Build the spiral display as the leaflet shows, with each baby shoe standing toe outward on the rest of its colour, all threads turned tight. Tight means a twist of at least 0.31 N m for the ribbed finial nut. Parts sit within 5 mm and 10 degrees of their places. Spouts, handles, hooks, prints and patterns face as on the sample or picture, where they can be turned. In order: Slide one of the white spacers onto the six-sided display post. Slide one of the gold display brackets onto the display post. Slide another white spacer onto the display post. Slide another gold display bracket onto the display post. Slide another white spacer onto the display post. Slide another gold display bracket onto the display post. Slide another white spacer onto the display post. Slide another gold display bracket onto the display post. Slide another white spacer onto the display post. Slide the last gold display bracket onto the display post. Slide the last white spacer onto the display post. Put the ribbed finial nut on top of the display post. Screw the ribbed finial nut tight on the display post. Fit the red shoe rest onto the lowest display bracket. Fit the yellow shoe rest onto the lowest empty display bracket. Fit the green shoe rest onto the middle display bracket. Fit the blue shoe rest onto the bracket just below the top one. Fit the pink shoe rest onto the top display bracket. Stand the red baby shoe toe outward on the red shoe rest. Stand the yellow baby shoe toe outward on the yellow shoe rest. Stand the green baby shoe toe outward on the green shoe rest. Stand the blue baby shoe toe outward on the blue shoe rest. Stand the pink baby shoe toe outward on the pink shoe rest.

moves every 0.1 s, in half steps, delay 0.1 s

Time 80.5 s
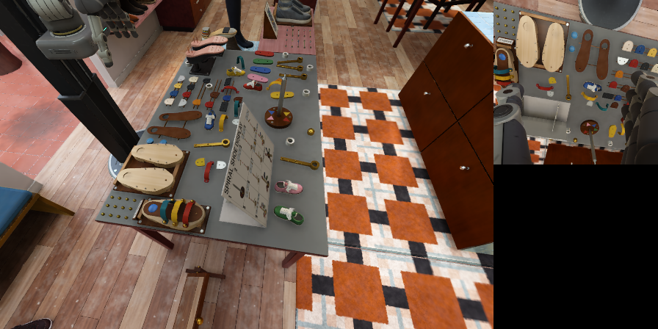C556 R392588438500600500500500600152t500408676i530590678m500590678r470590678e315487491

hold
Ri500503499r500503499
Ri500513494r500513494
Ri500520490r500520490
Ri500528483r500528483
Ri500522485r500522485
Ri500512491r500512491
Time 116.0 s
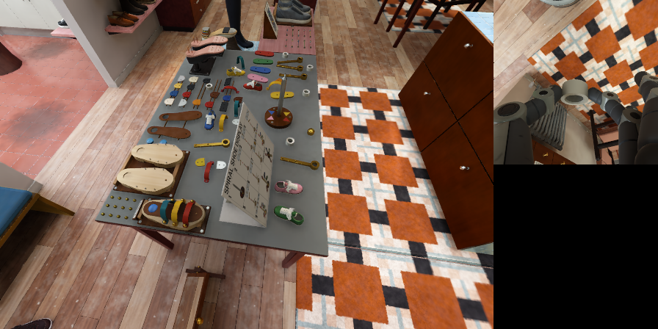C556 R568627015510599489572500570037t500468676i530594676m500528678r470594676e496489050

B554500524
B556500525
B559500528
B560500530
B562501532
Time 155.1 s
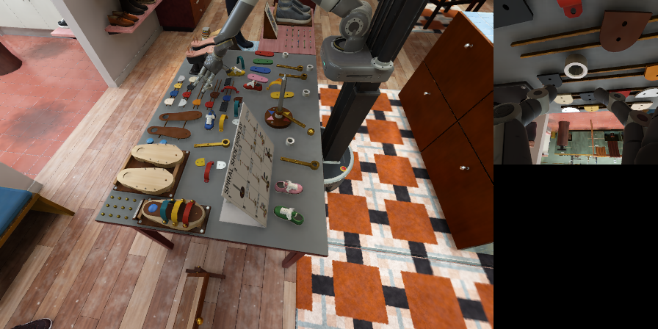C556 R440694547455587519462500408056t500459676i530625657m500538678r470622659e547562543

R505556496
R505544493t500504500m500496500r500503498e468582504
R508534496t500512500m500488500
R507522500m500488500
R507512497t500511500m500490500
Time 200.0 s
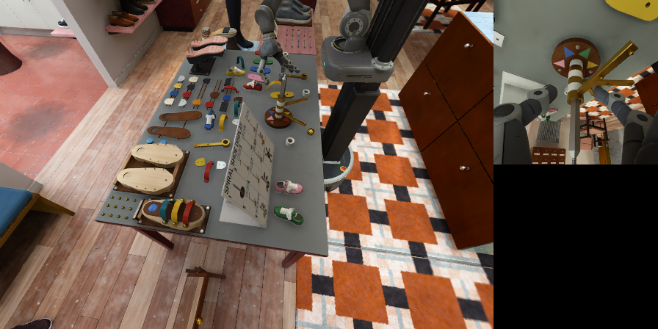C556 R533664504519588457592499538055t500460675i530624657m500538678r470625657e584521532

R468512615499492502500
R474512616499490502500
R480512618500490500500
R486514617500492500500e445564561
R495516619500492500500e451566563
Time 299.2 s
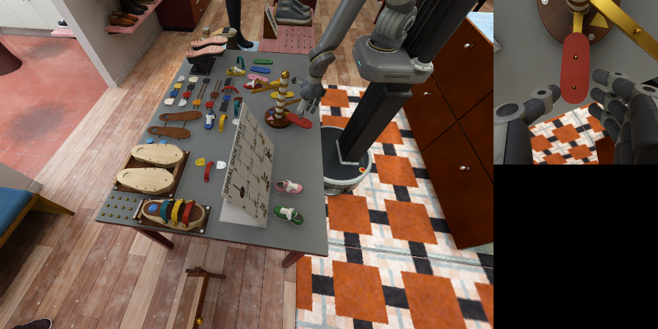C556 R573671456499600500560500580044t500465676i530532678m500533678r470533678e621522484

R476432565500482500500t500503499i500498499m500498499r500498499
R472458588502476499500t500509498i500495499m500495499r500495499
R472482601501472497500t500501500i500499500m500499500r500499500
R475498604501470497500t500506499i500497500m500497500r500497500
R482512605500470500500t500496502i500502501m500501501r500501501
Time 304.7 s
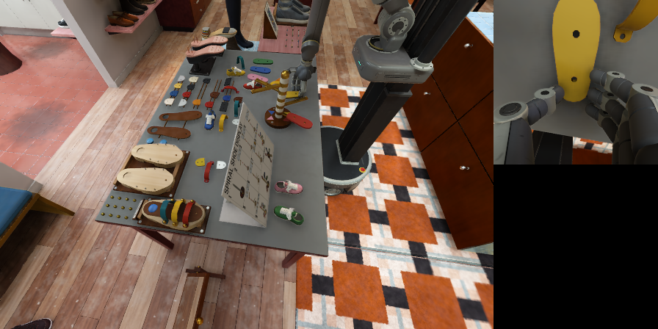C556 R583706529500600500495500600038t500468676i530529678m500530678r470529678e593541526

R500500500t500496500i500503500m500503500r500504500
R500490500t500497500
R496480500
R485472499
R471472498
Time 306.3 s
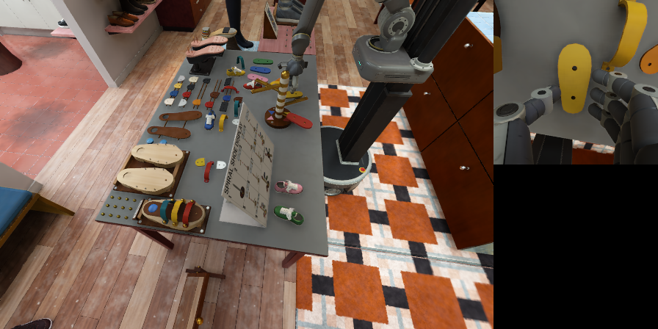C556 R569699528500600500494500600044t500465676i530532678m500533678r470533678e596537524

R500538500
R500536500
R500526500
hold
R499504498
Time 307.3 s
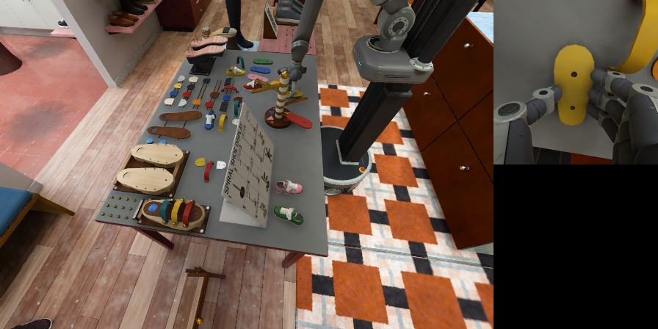C556 R569706528499600500494500600036t500469676i530529678m500529678r470529678e591543525

Rt500518494i500489497m500490497r500490497
Rm500491498r500492498
hold
hold
R500476500
R500442500
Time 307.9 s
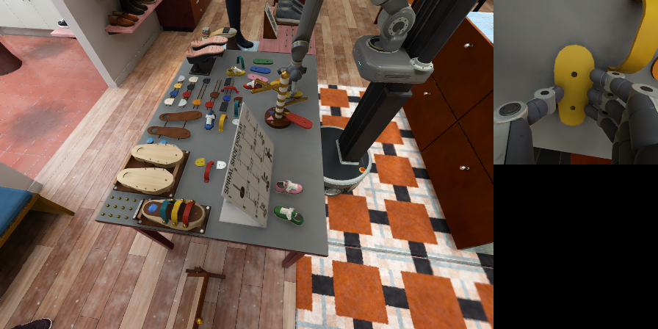C556 R569705528500600500494500600034t500470675i530529678m500528678r470526677e592541524

R502408499
R502388499
R502380499499494498500
R501382497499484498500
R501396491499466498500
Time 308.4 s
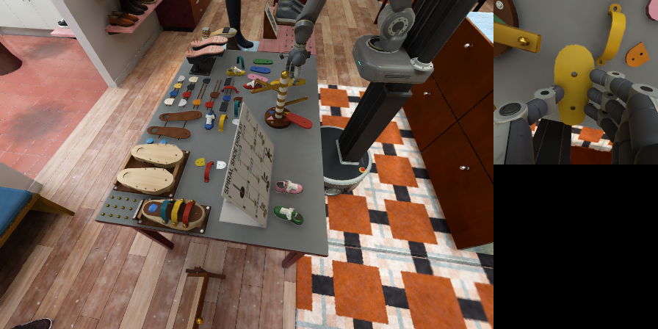C556 R569676528499600500490500600034t500470675i530529678m500528678r470526677e618520521

R499412485499450498500
R497430482499438498500
R499448481499432498500
R499464481500430500500
R498472479500430500500
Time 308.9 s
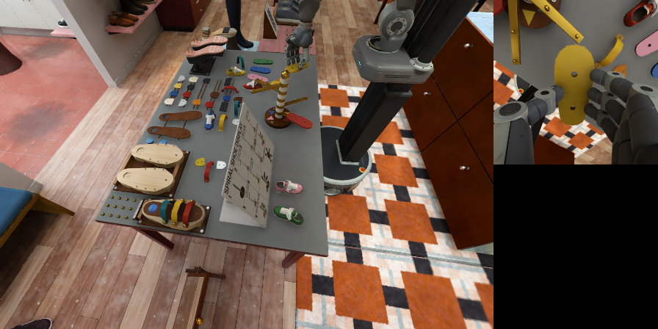C556 R569655524499600500441499580034t500470675i530529678m500528678r470526677e634513519

R500478478501430497500
R501484480501430497500
R499490481500428500500
R499494481500430500500
R501496480500430500500
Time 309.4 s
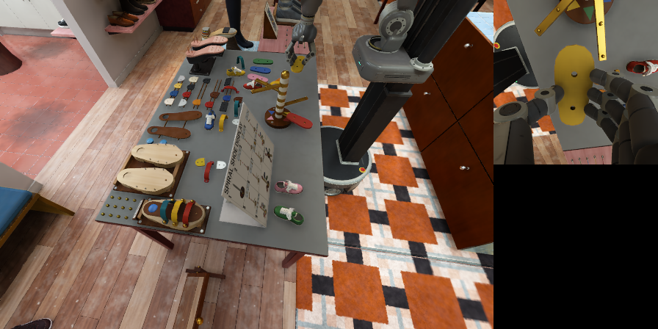C556 R569650517499600500402499518034t500470675i530529678m500528678r470526677e638512517

R500500478500430500500
R501504480499430498500
R501506480499430498500
R501506480500430500500
R503510480500430500500e510498505
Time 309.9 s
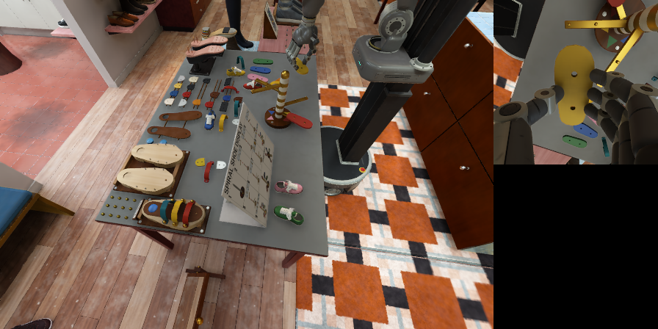C556 R570650512500600500413500451034t500470675i530529678m500528678r470526677e638512517

R503512480500430500500e507498506
R502516482500430500500
R501518480500430500500
R503520480500430500500
R504524481500430500500
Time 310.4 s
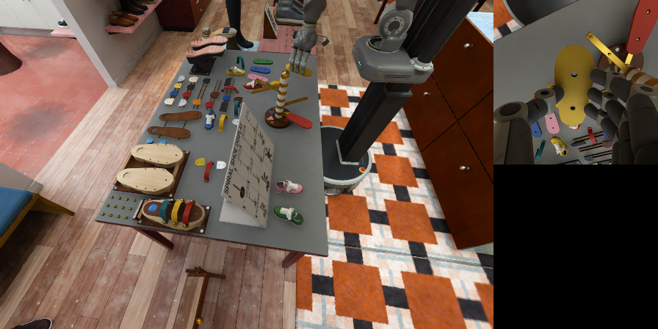C556 R570653507500600500457500410034t500470675i530529678m500528678r470526677e635513520

R504526481500430500500
R505530479500430500500
R503532480501432502500
R502530484501444502500
R502524489500458500500
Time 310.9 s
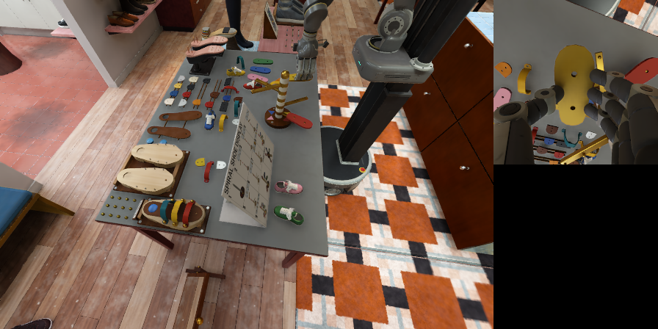C556 R571660501499600500522500403034t500470675i530529678m500528678r470526677e628516523

R502514493500478500500
R499506498
hold
hold
R500504500500500500500
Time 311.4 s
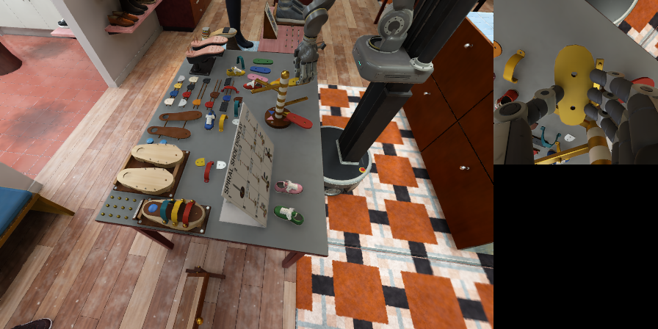C556 R572663500499600500536500407034t500470675i530529678m500528678r470526677e626516523

hold
R500504500
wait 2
R503518486
R508534471499500498500
R513550456
R516558447
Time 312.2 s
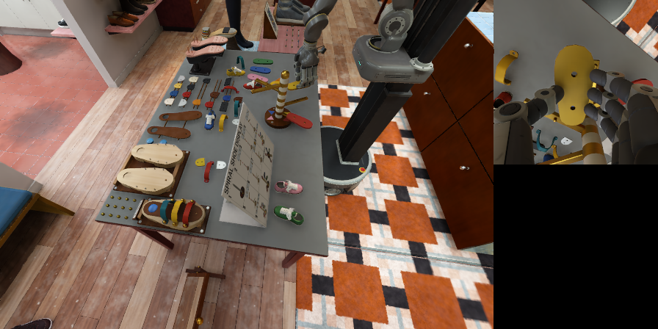C556 R573669494500600500536500407034t500470675i530529678m500528678r470526677e619519522

R516552451
R512538465500500500500
R508522482
R502508495
hold
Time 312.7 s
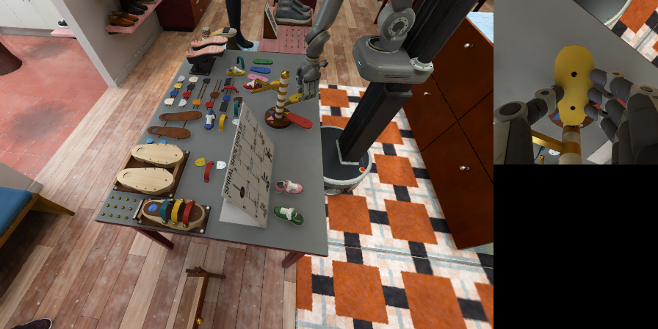C556 R576677487501600500536500407034t500470675i530529678m500528678r470526677e612523516

hold
R500506500499502498500
R500512500
R500514500
R500514500
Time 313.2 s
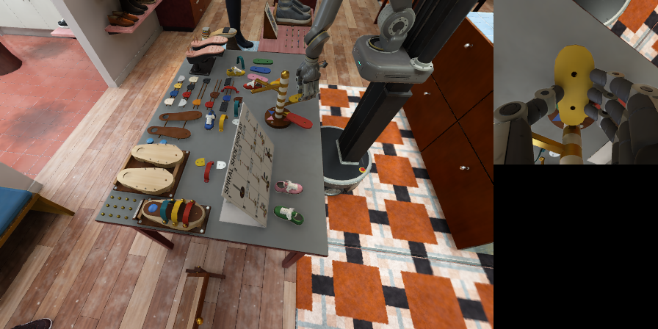C556 R576679487502600500536499407034t500470675i530529678m500528678r470526677e610524516

R499514498
R499512498
R500508500
hold
hold
R500504500
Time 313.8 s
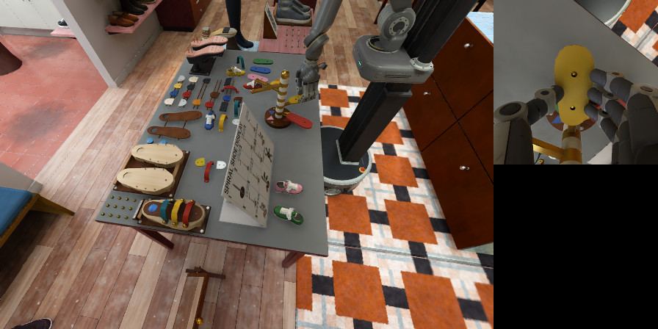C556 R576680487501600500536499407034t500470675i530529678m500528678r470526677e609525516

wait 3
Rt500516495i500490498m500492498r500494499
Rt500509498i500495499m500496499r500499500
Rt500500499i500501500m500502500r500504501
Rt500495501i500504500m500505500r500507501
Rt500494501i500504500
Rt500494501i500505500
Rt500495501r500502500
Rt500496500i500501500
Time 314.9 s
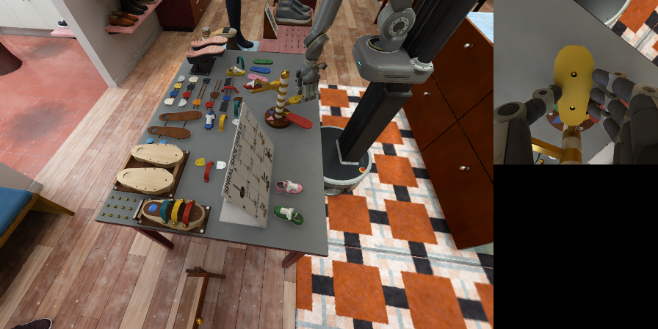C556 R576680487502600500536499407044t500465676i530534678m500533678r470532678e609525516

R500494500t500499500i500499500
R497472503t500501500
R483456517500502500500
R456458547500506500500
R434466573500510500500
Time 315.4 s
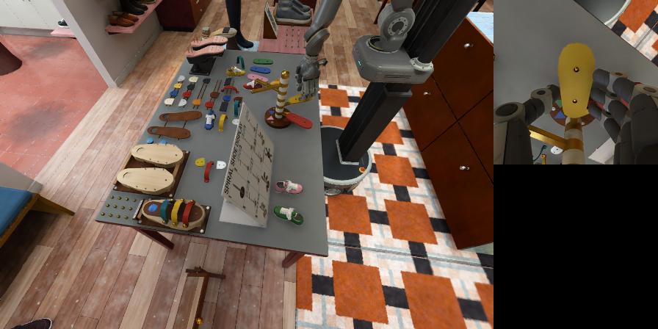C556 R573673489501600500535499406045t500464676i530533678m500533678r470533678e615522521

R423474585500512500500
R425478591500512500500
R431482593502510499500
R432486597502512499500
R435490600501512502500
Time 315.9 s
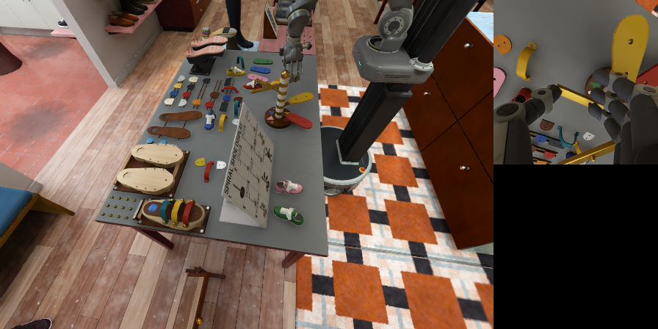C556 R553665514502600500524499403045t500465676i530533678m500533678r470533678e614525533

R441496602501512502500
R446500606503512501500
R449504607503512501500
R454510610501512502500
R459514612501512502500
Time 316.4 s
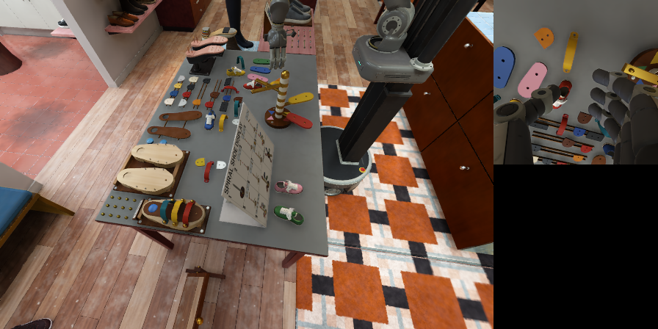C556 R537664544501600500513500401045t500465676i530533678m500533678r470533678e609532546

R464520614501512502500
R469526610501512502500
R475530613503512501500
R479534613503512501500
R485540613501512502500
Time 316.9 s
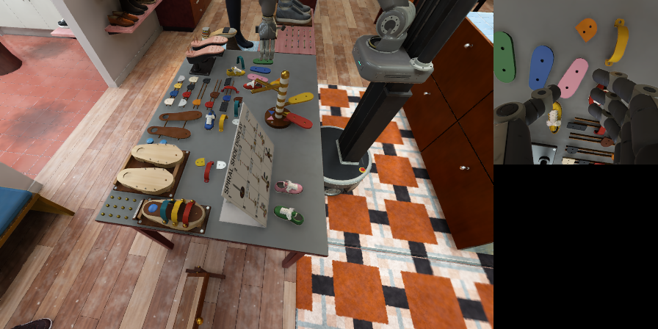C556 R529671575501600500501500400045t500465676i530533678m500533678r470533678e604545559

R489546611501510502500
R495550609503510501500
R498552606503510501500
R500556605501510502500
R503556597501510502500
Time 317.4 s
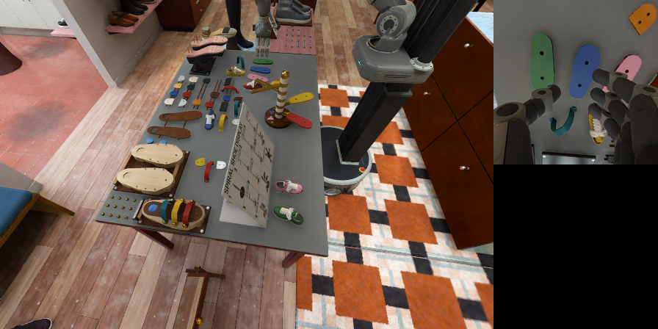C556 R527685609501600499490499401045t500465676i530533678m500533678r470533678e601565573

R506548577503508501500
R502532551503504501500
R502516521
R500506504
hold
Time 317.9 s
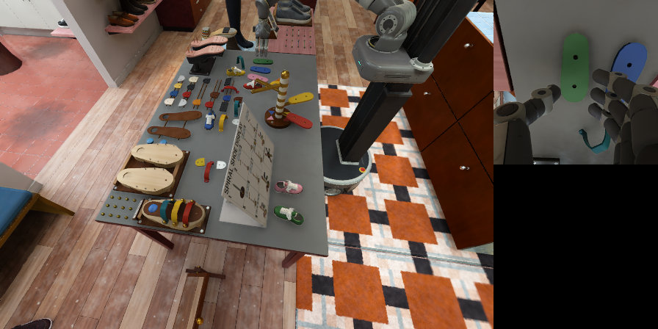C556 R528692621501600500486500401045t500465676i530533678m500533678r470533678e600575578

hold
hold
hold
R500500500
hold
hold
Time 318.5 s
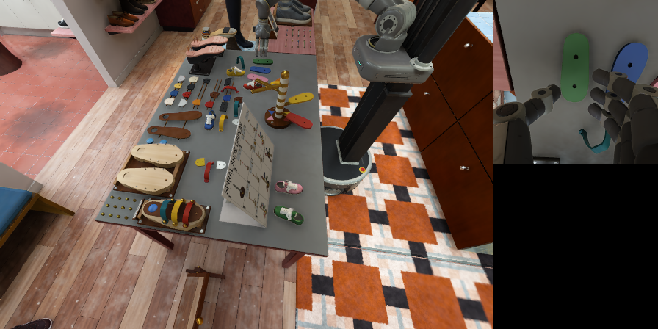C556 R528692621500600500486500401045t500465676i530533678m500533678r470533678e600574578

hold
R499528496
R496554495
R497558497
R498546501
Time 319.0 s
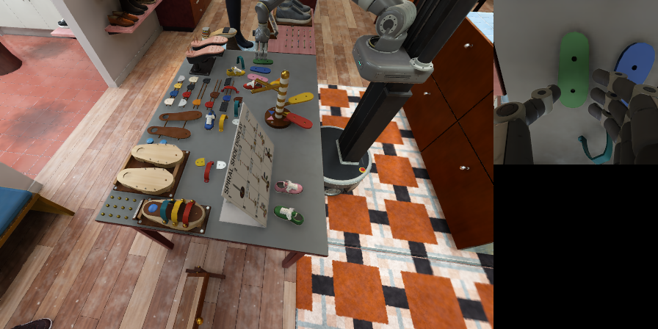C556 R527701620501600500486500401045t500465676i530533678m500533678r470533678e598580578

R501532502
R500524500
R500514500
hold
hold
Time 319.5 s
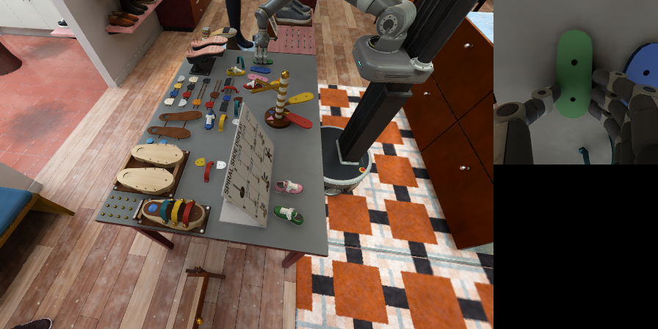C556 R527706620500600500486500401044t500465676i530533678m500533678r470533678e597583579

Rt500505500i500495500m500496500r500495500
Rt500512500i500488500m500488500r500488500
Rt500505499i500498499m500498499r500497499
Rt500511497i500495499m500494499r500493498
Rt500517494i500494498m500492498r500491497
Rt500518494i500492498m500491498
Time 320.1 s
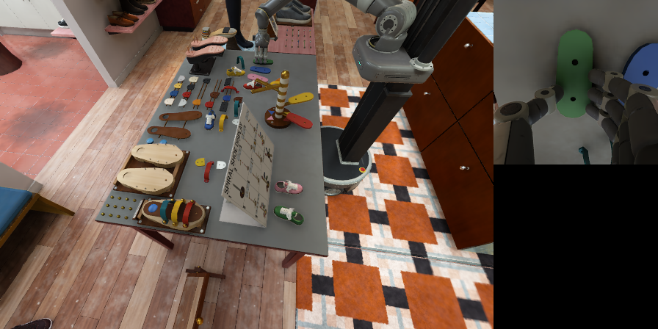C556 R527706621500600500486500401036t500470676i530526678m500529678r470529678e597583579

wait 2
R500478496500502500500
R499450487500506500500
R503432463500516500500
R507430433500528500500
R505430417500536500500
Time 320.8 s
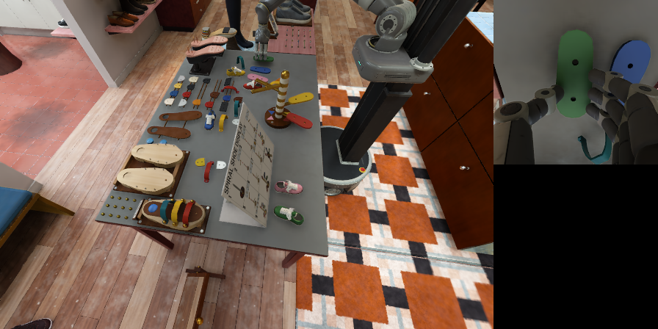C556 R528694615500600500477500403035t500470676i530526678m500529678r470529678e599568574

R506436410500538500500
R508444409499538498500
R507448407499540498500
R507450405497542499500
R508452403497542499500
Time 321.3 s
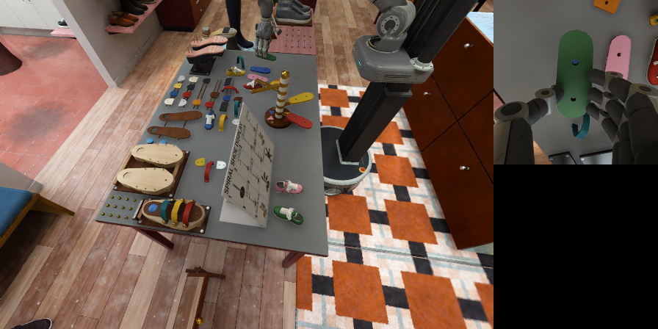C556 R530676587500600501439500421035t500470676i530526678m500529678r470529678e602547558

R508456403499542498500
R508460403499542498500
R508462403500542500500
R508464403500542500500
R507466401497542499500
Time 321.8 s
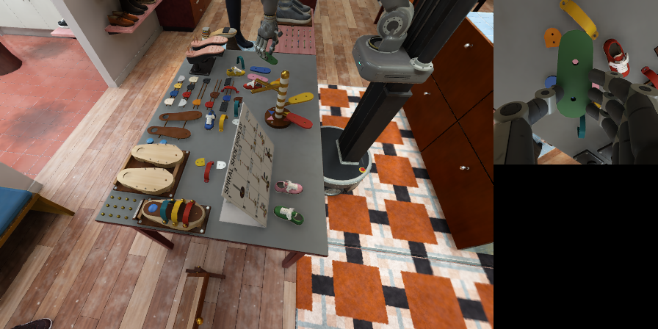C556 R532664559499600501412500452035t500470676i530526678m500529678r470529678e605533539

R506468399497542499500
R507470401499544498500
R509472400499544498500
R508474398500544500500
R508474403500542500500
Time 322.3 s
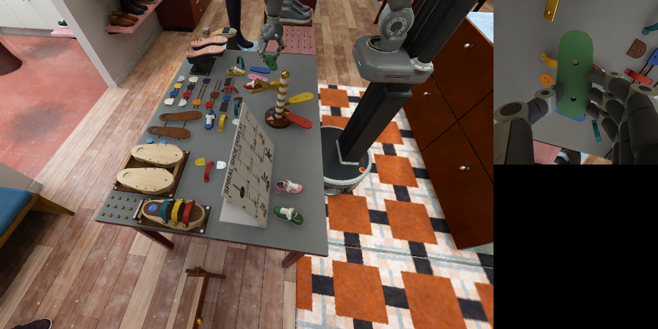C556 R534656534500600501401500488035t500470676i530526678m500529678r470529678e610525523

R507480418498536501500
R505488440498526501500
R501496470499514498500
R499502492499504498500
hold
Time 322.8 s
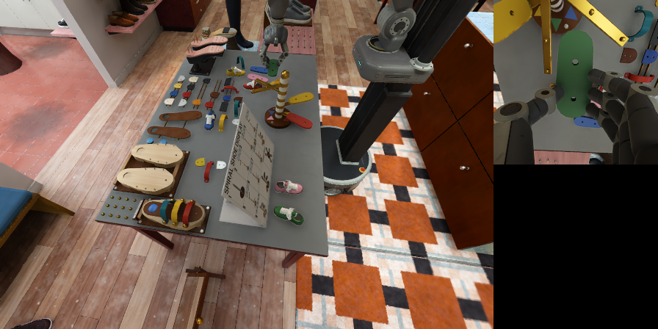C556 R535651517500600501401500513035t500470676i530526678m500529678r470529678e612523516

R501502502
hold
hold
R516516492
R532532483e516490502
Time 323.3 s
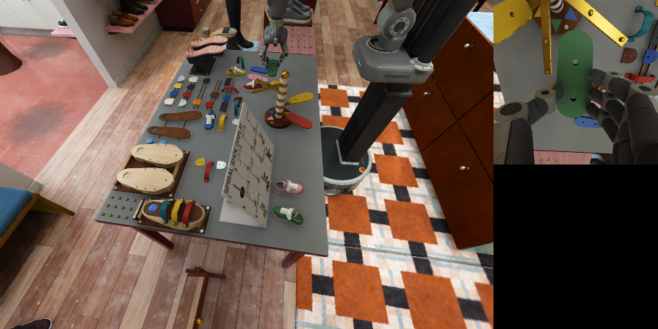C556 R536652517500600500401500513035t500470676i530526678m500529678r470529678e613523516

R548546475
R556554472
R549550473500502500500
R538536481
R520520490
